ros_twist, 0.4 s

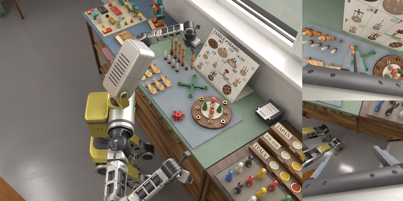R 303 -334 290, 17 30 -94, 86 -50 0, 110. L 465 529 239, 21 15 -97, 60 -80 0, 9. Base. Camera 225 -881 1508, -2 62 -78, 100 -1 -4

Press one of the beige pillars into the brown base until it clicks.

right_twist: {linear: {x: 0.000, y: 0.000, z: 0.000}, angular: {x: 0.00, y: 0.00, z: 0.00}}
right_gripper: {position: 0.110}
left_twist: {linear: {x: 0.103, y: -0.204, z: 0.035}, angular: {x: 0.01, y: 0.00, z: -0.43}}
left_gripper: {position: 0.000}
cmd_vel: {linear: {x: 0.000, y: 0.000}, angular: {z: 0.000}}
